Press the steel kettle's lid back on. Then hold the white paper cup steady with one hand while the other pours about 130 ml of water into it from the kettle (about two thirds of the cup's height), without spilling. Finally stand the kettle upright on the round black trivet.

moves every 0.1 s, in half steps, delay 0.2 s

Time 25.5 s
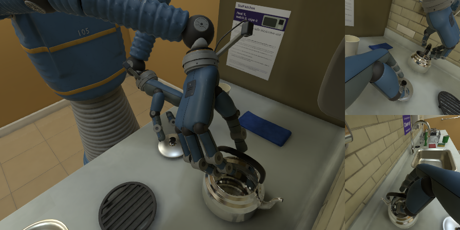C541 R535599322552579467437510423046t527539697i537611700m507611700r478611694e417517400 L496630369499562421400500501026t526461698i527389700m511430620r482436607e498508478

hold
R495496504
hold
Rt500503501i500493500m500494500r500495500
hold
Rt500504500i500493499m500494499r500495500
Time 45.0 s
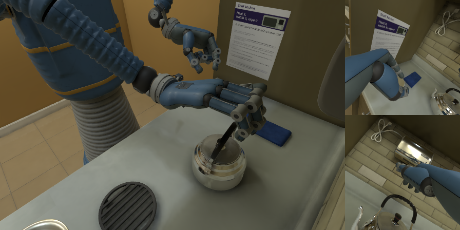C541 R542596337559564451550424459000t607652627i541629667m508635677r476626669e402505384 L533597432520559422403500475021t527458697i528392700m510430619r481435607e518476531

hold
hold
L497498501
hold
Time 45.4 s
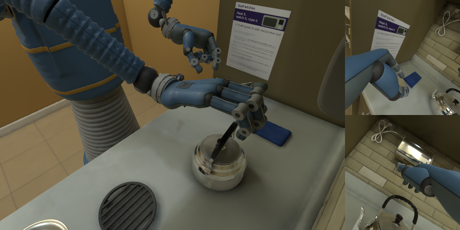C541 R542596337559564451550423459000t607652627i541629667m508635677r476626669e402506384 L533597432520559422403500475021t527458697i529392700m510430619r481435607e518476531

R492496497 L497498498
R491496496 L495498497
hold
hold
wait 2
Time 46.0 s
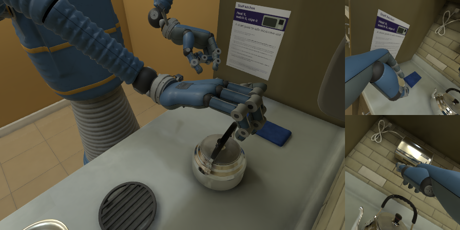C541 R541596336559564451550423459000t607652627i541629667m508635677r476626669e402505384 L533597432520559422403500475021t527458697i529392700m510430619r481435607e518476530

R497496501 Lt499502501i500496501m499500502
Lt499516503i502484503m499501518
Lt500533503i505463503m498479553
Lt500548500i509455500m499431573
Lt501538498i510462496m500416556
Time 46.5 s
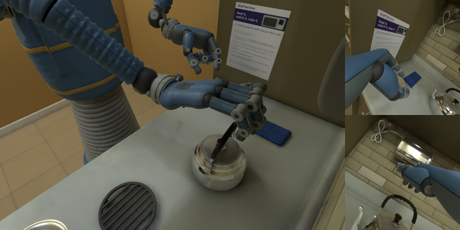C541 R541596336559564451550423459000t607652627i541629667m508635677r476626669e402505384 L533597432520559422403500475047t526474701i531373703m509430644r481435607e518476530

Lt500526495i508478495m502433523
Lm503463503
Lm502482500
hold
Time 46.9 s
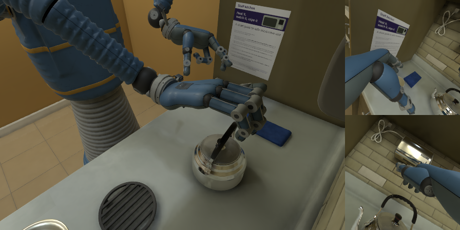C541 R541596336559564451550423459000t607652627i541629667m508635677r476626669e402505384 L533597432520559422403500475152t526515697i542336700m510341700r481435607e518476530

Li500497499
hold
hold
R498510499e506534495 L509512504t500487502i500508501m500508500
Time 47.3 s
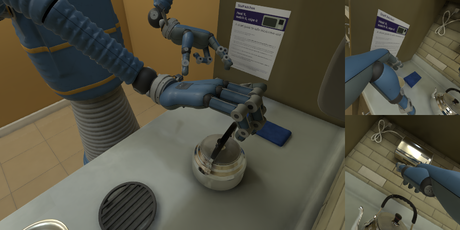C541 R541596336559564451550423459000t607652627i541629667m508635677r476626669e402505384 L533597432520559422403500475154t526517696i542334699m511332700r481435607e518476530

R501526498 L523528509t500482502i500512501m500512500
R502546497 L541548514i500510500m500511500
R505554496 L552560516t500490500i500504498m500511500
R505558496 L556566514t500490500i500507499m500511500
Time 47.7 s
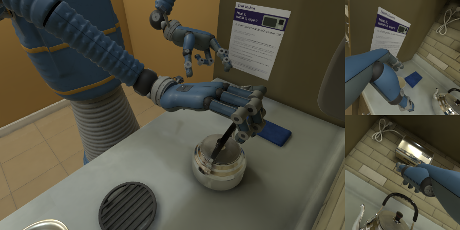C541 R542600336559564451550424459000t607652627i541629667m508635677r476626669e402509383 L536602433520559422403500475130t526501698i542347701m511343700r481435607e520480531

R504554498 L550568508t500489500i500511500m500511500
R501546498 L537564496t500490500i500511500m500512500
R497540498 L525560485t500498500i500511500m500511500
R496532499 L513554475t500499500i500504500m501505500
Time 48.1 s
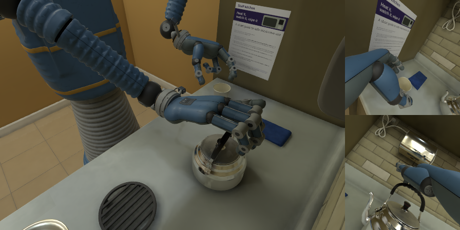C541 R543610336559564451550423459000t607652627i541629667m508635677r476626669e405518384 L546614434519559421403499476106t526488698i542357700m511357700r481435607e525490531

R494526501500498500500 L506550470t500499500i500504500m501504500
R496514502 L505544472i500502500
L503536478t500502500i500500499m500501500
L500522486t500499500i500501500m500502500r500500497
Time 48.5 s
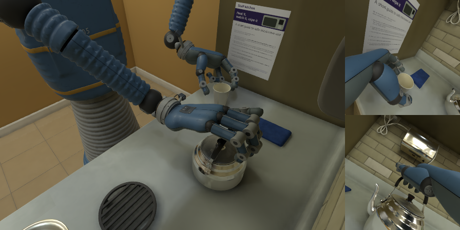C541 R543615335560564452550423460000t607652627i541629667m508635677r476626669e406523384 L548624429520559421403500475097t526487698i542363700m511364700r481435607e526498525

Lt500501500m500501500r500501500
Lt500498499i500502500m500502499r500500498
Lt500498500r500499496
Lt500499500m500499500r500500501
